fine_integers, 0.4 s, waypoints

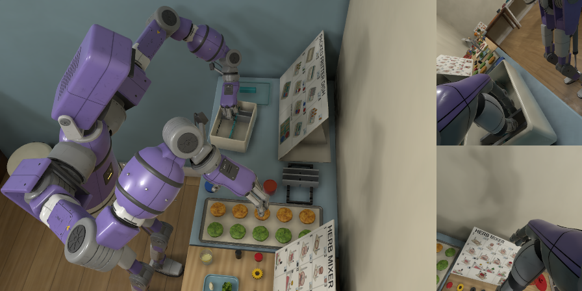R 520 -87 509, 0 0 -100, 100 0 0, 96, tips 15 -12 123, 21 106 124, 4 106 125, -13 107 122. L 268 488 44, 18 -3 -98, -13 99 -5, 7, tips 14 -36 124, 24 -57 126, 6 -58 126, -10 -42 56. Base. Camera 717 -549 1395, -27 53 -81, 93 36 -8
52038,-8659,50918,22174,22219,-19,9600,1493,-1205,12306,2112,10564,12424,394,10633,12532,-1255,10668,12163,26818,48762,4367,-1995,29512,-601,666,1425,-3553,12442,2374,-5671,12585,646,-5766,12556,-1002,-4191,5570,0,0,0

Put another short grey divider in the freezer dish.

52038,-8656,50915,22173,22220,-20,9600,1492,-1200,12307,2112,10562,12425,393,10631,12533,-1256,10666,12164,26816,48763,4358,-1996,29513,-601,1298,1527,-3211,12410,2374,-5988,12585,640,-6043,12556,-1002,-4191,5770,-10,1,0
